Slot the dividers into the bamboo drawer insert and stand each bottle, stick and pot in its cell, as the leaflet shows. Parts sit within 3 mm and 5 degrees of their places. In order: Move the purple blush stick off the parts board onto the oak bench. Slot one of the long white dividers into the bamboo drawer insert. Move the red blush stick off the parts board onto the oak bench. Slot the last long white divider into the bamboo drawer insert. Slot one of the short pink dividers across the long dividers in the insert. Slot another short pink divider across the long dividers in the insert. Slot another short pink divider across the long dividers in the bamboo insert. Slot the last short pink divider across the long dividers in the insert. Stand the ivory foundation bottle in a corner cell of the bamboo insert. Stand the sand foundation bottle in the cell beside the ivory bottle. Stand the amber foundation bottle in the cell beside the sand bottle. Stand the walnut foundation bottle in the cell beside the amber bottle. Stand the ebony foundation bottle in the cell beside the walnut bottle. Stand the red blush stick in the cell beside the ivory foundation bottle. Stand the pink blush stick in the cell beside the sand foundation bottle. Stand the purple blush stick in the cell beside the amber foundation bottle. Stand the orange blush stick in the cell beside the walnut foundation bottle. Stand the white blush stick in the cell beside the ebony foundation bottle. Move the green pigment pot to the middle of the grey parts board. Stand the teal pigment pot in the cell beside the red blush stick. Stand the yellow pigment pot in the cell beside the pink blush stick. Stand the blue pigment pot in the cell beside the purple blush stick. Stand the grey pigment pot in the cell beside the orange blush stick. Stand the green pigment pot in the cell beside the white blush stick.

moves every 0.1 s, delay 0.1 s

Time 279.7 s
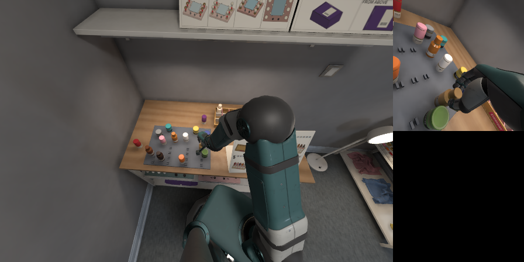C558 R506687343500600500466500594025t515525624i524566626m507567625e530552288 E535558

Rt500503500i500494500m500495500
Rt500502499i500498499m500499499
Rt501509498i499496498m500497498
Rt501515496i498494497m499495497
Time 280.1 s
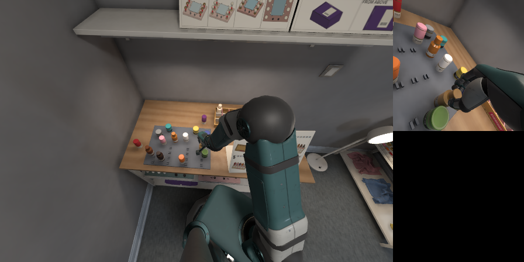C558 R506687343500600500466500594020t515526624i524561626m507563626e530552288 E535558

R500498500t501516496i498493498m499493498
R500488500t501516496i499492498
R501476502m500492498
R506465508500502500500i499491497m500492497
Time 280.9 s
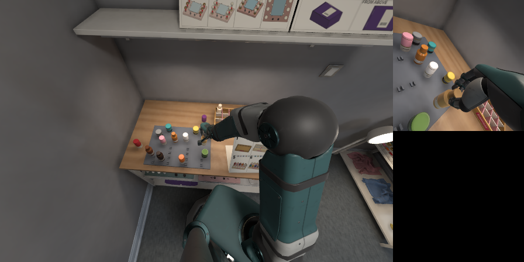C558 R510670351500600500471500596017t515529624i524561625m506562625e536543279 E535558

R530495546500508500500
R531497545500508500500
R531497545501507500500
R530497545501507500500
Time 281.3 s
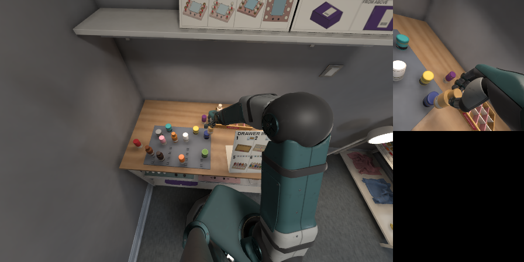C558 R522667369500600499483501599017t515529624i524560625m506562625e541548286 E535558

R530498545501506500500
R530498545501506500500
R530497545500506500500
R530497545500505500500
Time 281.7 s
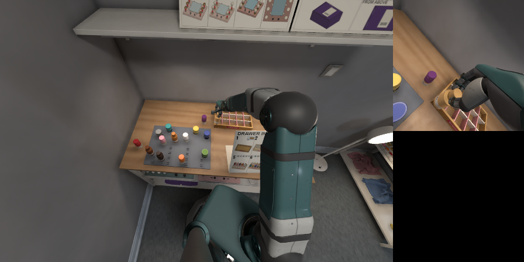C558 R534667389500600500493500600017t515529624i524560625m506562625e546556295 E535558

R530497545501505500500
R530497544501504500500
R529500543501504500500
R526510539501504500500
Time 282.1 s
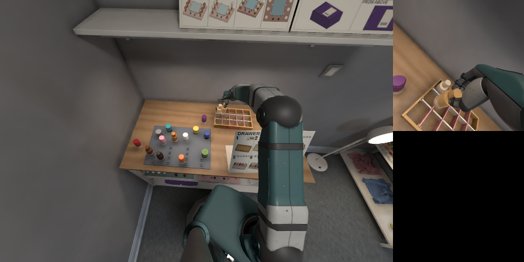C558 R547666409500600499500501600017t515529624i524560625m506562625e550568304 E535558

R520521531501503500500
R512523518
R504519506
R500511500
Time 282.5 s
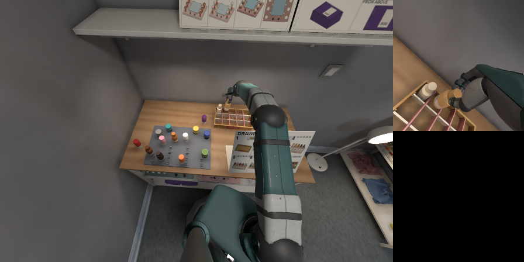C558 R555673422500600499505501600017t515529624i524560625m506562625e554585312 E535558

R500505499
R500502500
hold
hold
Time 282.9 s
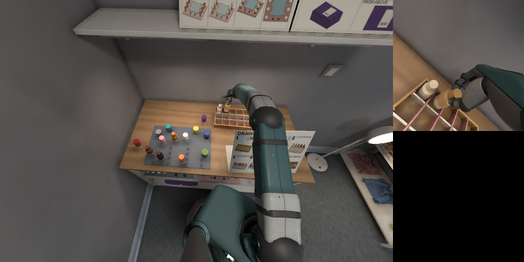C558 R556676423500600500505500600017t515529624i524560625m506562625e554587313 E535558

hold
R499505500501499499500
R498513501501497498500
R498520500
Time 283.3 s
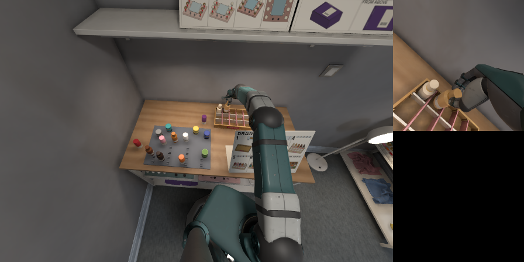C558 R555678423501600501503499600017t515529624i524560625m506562625e554587314 E535558

R500523500
R501518500
R500512500
hold
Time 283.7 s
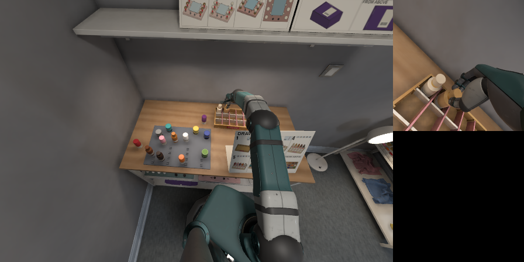C558 R555686423502600501502499600017t515529624i524560625m506562625e554593315 E535558

hold
hold
R501500499t501512497i499494498m500494497
Rt500504499i499498499m500498499
R500499500t500499500i500501500m500501500
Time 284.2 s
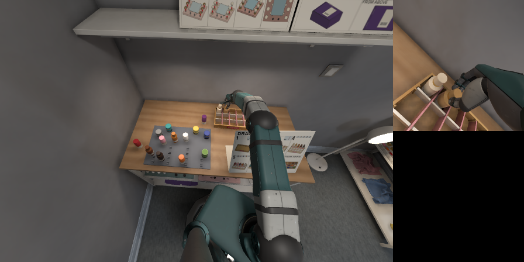C558 R555688423502600501502499600018t515528624i524560625m506562625e554594315 E535558

Rt500497500i500503500m500503500
Rt500495500i500505500m500505500
Rt500491500i500512500m500510500
Rt500495500i500509500m500508500
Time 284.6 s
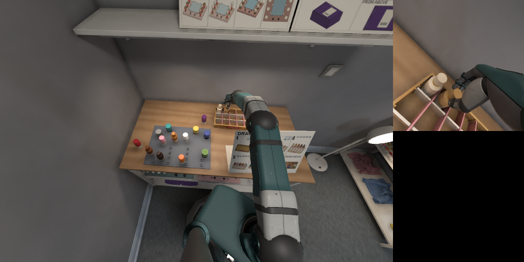C558 R555687423502600501502499600024t515525624i524564625m506566625e554594315 E535558

Rt500498500m500504500
Rt500501500
hold
R500498500
R500488500
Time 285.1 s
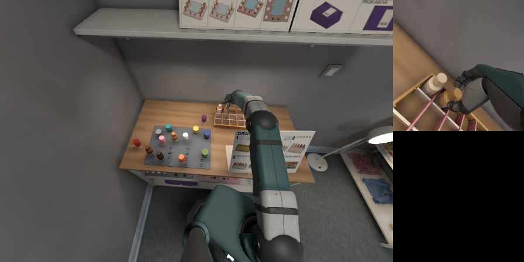C558 R555687423502600501502499600037t515521624i524573625m506573625e554594315 E535558

R498478498
R485474489500498500500
R471476481499496500500
R461484475499494500500
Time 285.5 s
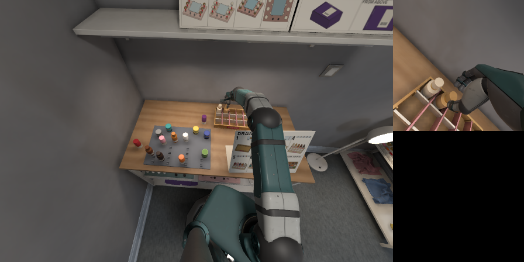C558 R552680421501600501501499600036t515521624i524573625m506573625e552586313 E535558

R456492472500493500500
R454496471500493500500
R454497470499493500500
R453497470499493500500
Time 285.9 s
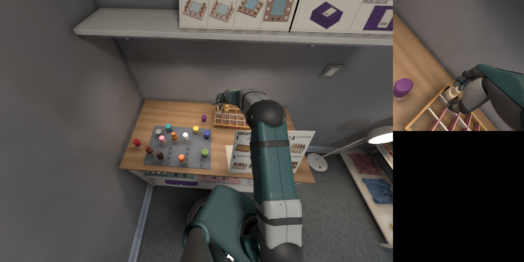C558 R534675409501600501491499600036t515521624i524573625m506573625e545573307 E535558

R453496471499492500500
R453496471499492500500
R453497470499492501500
R453497470500492501500
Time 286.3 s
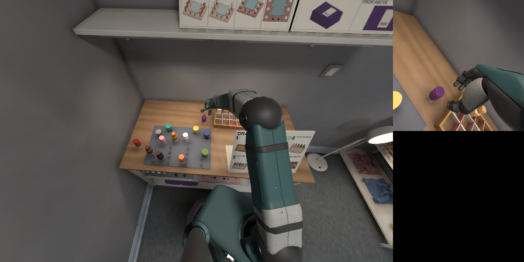C558 R515673396501600500479500598036t515521624i524573625m506573625e537565301 E535558

R453496471500491500500
R453496471499491500500
R453496470499491500500
R452496470500491501500
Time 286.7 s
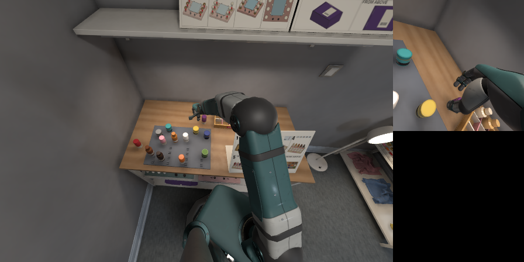C558 R495672384501600500467500594036t515521624i524573625m506573625e529560296 E535558

R453496470500491501500
R453496470499491500500
R453497470499491500500
R455502471500491500500
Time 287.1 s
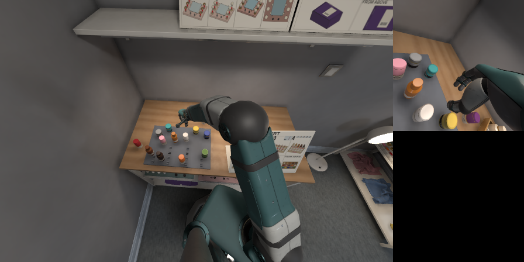C558 R475670371500600500454500589036t515521624i524573625m506573625e521557289 E535558

R460507474500492501500
R474513484500495500500
R490516494
R497512498
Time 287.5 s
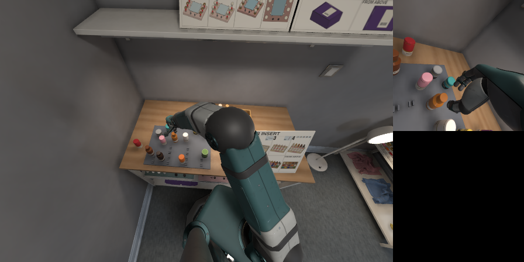C558 R460672361500600500444500583036t515521624i524573625m506573625e514559287 E535558

R499506499
hold
R500500500
hold
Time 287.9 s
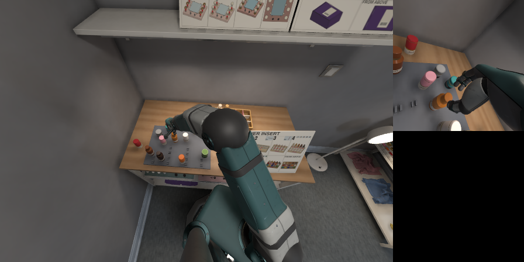C558 R459677360500600500444500583036t515521624i524573625m506573625e513561288 E535558

R500500500500500500500
R500501500
R500506500
R501513500
R500518500
R500519500
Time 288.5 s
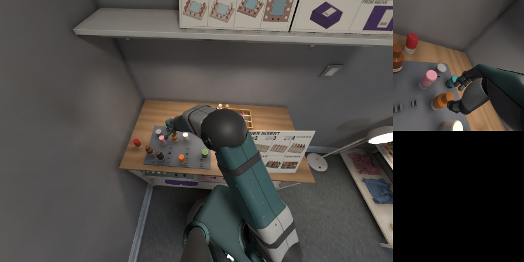C558 R459679361500600500444500583036t515521624i524573625m506573625e512562289 E535558

R500516500
R501512500
R501507499
hold
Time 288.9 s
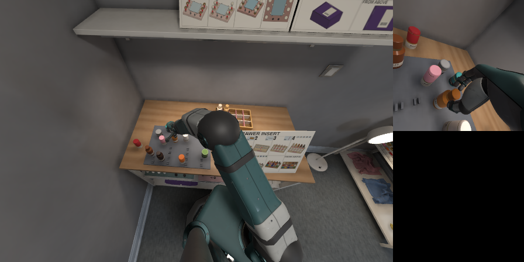C558 R459687361500600500444500583036t515521624i524573625m506573625e510567291 E535558

R500500500
hold
Rt500505500i499495500m500495500
hold
Ri500495500m500495500
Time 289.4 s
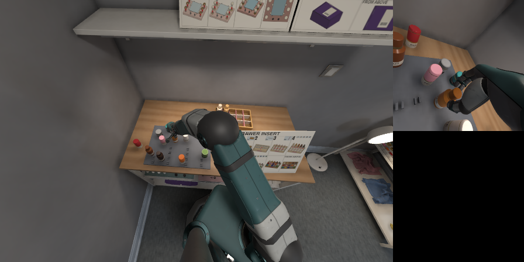C558 R459687361500600500444500583034t515522624i524572625m506572625e510567292 E535558

Rt500504500i500495500m500495500
Ri500495500m500495500
Rt500504500i500495500m500495500
Rt500499500i500495500m500495500
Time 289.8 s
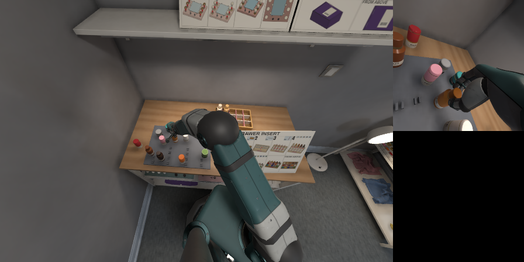C558 R459687361500600500444500583022t515527624i524565625m506565625e510567292 E535558

Rt500503499i500498499m500498499
Rt501510498i499497499m500497498
Rt502517495i499495498m500495497
R500498500t502517495i499493498m500493497
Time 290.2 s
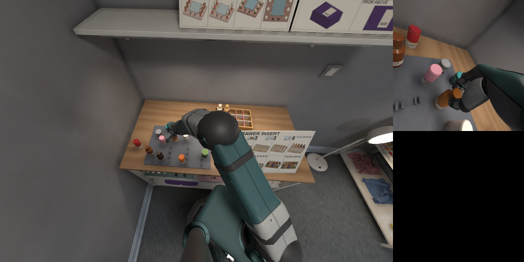C558 R459687361500600500444500583020t515527624i524563625m506563625e510567292 E535558

R500488500t501516495i499491497m500492497
R500475500t501515496
R502461500
R506452502500501500500
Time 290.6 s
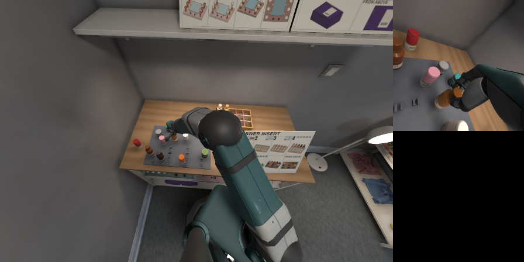C558 R459682361500600500444500583018t516530624i524563625m507563625e511564290 E535558

R516453509500504500500
R528461515500506500500
R538475520500508500500
R544487524500509500500
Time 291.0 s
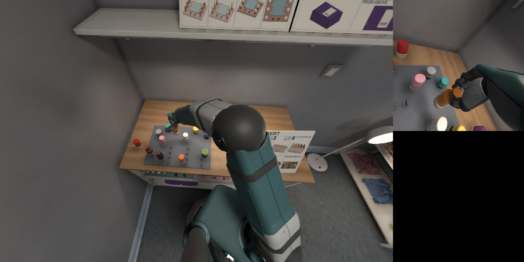C558 R465663364500600500448500585018t516529624i524562625m507562625e519553284 E535558

R547494526500510500500
R549496527500510500500
R549497527500510499500
R549497526500509499500
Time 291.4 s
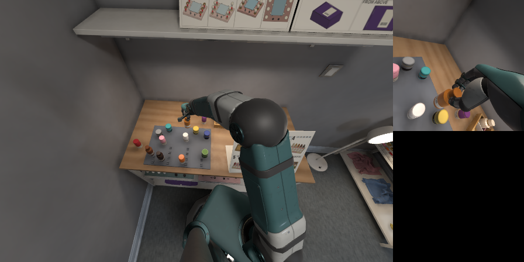C558 R485659375499600500461500592018t516529624i524562625m507562625e527552286 E535558

R549497526500509500500
R549496526500510500500
R550496526500509500500
R550496526500509500500
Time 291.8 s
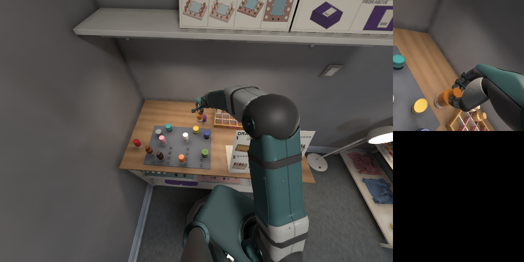C558 R505658386500600500475500597018t516529624i524562625m507562625e535553291 E535558

R550496526500509500500
R549496526500508500500
R549496526501508500500
R549496525501508500500
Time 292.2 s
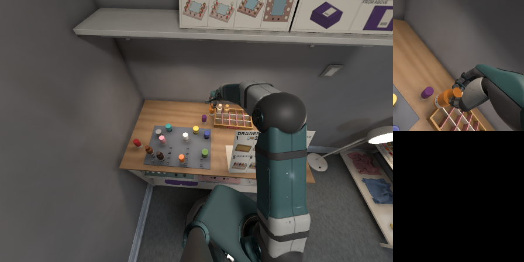C558 R526657398500600499488501599018t516529624i524562625m507562625e542557296 E535558

R549497525500508500500
R549497526500508500500
R549497526501507500500
R548499525501507500500
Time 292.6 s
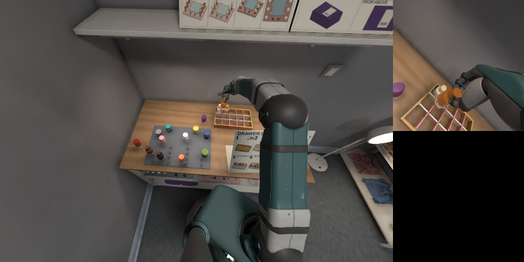C558 R547655409500600499501501600018t516529624i524562625m507562625e550563301 E535558

R545508523501507500500
R540521520501505500500
R527536513500503500500
R514544507500502500500
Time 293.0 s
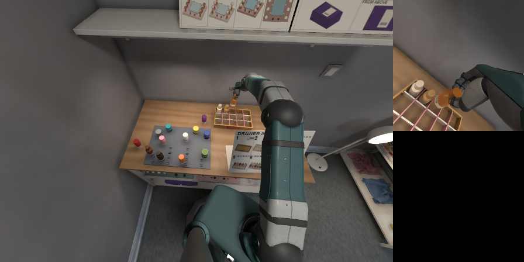C558 R565659419500600500510500599018t516529624i524562625m507562625e558575308 E535558

R505536502
R502523500
R500512499
R500506499
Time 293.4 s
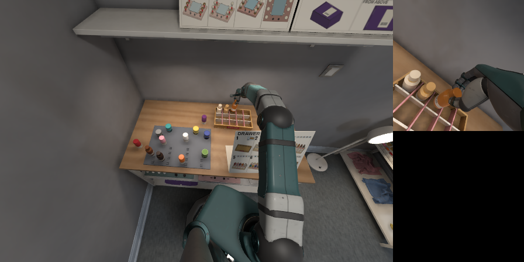C558 R569674421500600499512501599018t516529624i524562625m507562625e560585312 E535558

hold
hold
R500499500
hold
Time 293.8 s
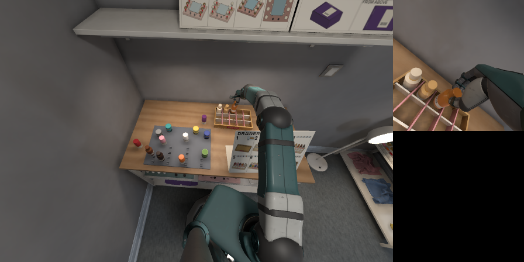C558 R569676421500600500512500599018t516529624i524562625m507562625e560586313 E535558

R500501500
R500508500501499500500
R500516500501499499500
R500521500
R500521500
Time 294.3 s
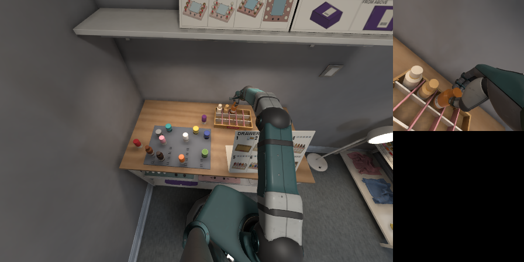C558 R569680421501600500511500599018t516529624i524562625m507562625e560588313 E535558

R500516499
R500509500
R500504500
hold
